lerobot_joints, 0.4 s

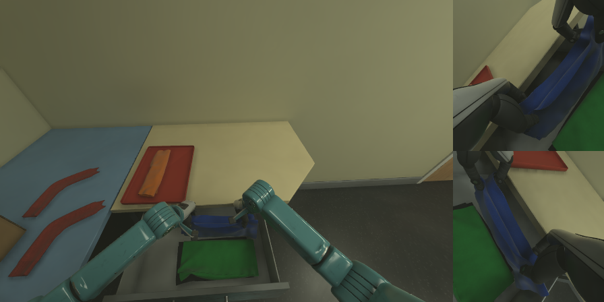R joints 31 10 -44 92 18 -87 24, 433 -62 776, -32 -11 -94, 88 33 -34, 0, tips 14 40 123, 17 55 125, 4 54 125. L joints 20 26 -42 108 9 -72 37, 437 136 776, -6 1 -100, -98 17 6, 1, tips 17 -38 124, 21 -54 125, 4 -55 125. Torso joints 324. Base. Head 0 41. Camera 146 0 1388, 75 0 -66, 0 -100 0
{"right_j1.pos": 30.8, "right_j2.pos": 10.2, "right_j3.pos": -43.7, "right_j4.pos": 92.3, "right_j5.pos": 17.6, "right_j6.pos": -87.2, "right_j7.pos": 24.0, "right_grip.pos": 0, "right_thumb_x.pos": 14.2, "right_thumb_y.pos": 40.4, "right_thumb_z.pos": 123.0, "right_index_x.pos": 16.5, "right_index_y.pos": 55.1, "right_index_z.pos": 125.0, "right_middle_x.pos": 3.9, "right_middle_y.pos": 53.6, "right_middle_z.pos": 124.7, "left_j1.pos": 19.6, "left_j2.pos": 26.2, "left_j3.pos": -41.9, "left_j4.pos": 108.4, "left_j5.pos": 8.6, "left_j6.pos": -72.3, "left_j7.pos": 37.2, "left_grip.pos": 1, "left_thumb_x.pos": 16.7, "left_thumb_y.pos": -38.4, "left_thumb_z.pos": 123.7, "left_index_x.pos": 21.4, "left_index_y.pos": -53.5, "left_index_z.pos": 125.1, "left_middle_x.pos": 4.4, "left_middle_y.pos": -54.5, "left_middle_z.pos": 124.8, "t1.pos": 324.5, "forward.pos": 0.0, "left.pos": 0.0, "turn_left.pos": 0.0, "pan.pos": 0.0, "tilt.pos": 41.2}

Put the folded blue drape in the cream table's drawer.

{"right_j1.pos": 30.0, "right_j2.pos": 10.0, "right_j3.pos": -44.2, "right_j4.pos": 90.0, "right_j5.pos": 16.9, "right_j6.pos": -84.4, "right_j7.pos": 23.8, "right_grip.pos": 0, "right_thumb_x.pos": 18.2, "right_thumb_y.pos": 61.7, "right_thumb_z.pos": 113.6, "right_index_x.pos": 19.2, "right_index_y.pos": 37.1, "right_index_z.pos": 117.2, "right_middle_x.pos": 4.4, "right_middle_y.pos": 47.2, "right_middle_z.pos": 121.6, "left_j1.pos": 18.8, "left_j2.pos": 25.8, "left_j3.pos": -42.2, "left_j4.pos": 106.1, "left_j5.pos": 7.6, "left_j6.pos": -69.6, "left_j7.pos": 37.3, "left_grip.pos": 0, "left_thumb_x.pos": 16.8, "left_thumb_y.pos": -48.9, "left_thumb_z.pos": 119.8, "left_index_x.pos": 20.6, "left_index_y.pos": -46.0, "left_index_z.pos": 122.2, "left_middle_x.pos": 3.9, "left_middle_y.pos": -51.5, "left_middle_z.pos": 123.0, "t1.pos": 324.5, "forward.pos": -0.2, "left.pos": -0.1, "turn_left.pos": 0.0, "pan.pos": 0.0, "tilt.pos": 41.2}
